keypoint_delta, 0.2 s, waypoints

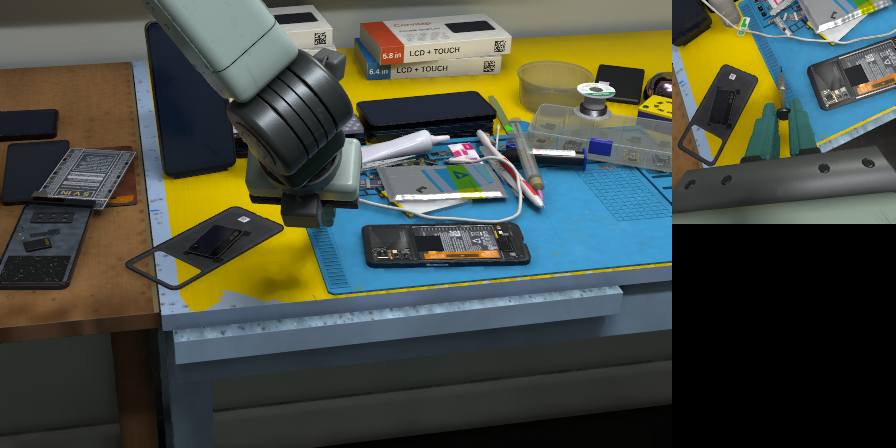R -13 511 933, 7 74 67, 99 -1 -10, 16. Camera 584, 1 49 87, 100 -1 0

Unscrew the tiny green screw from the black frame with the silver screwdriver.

R488503497517479520508479517
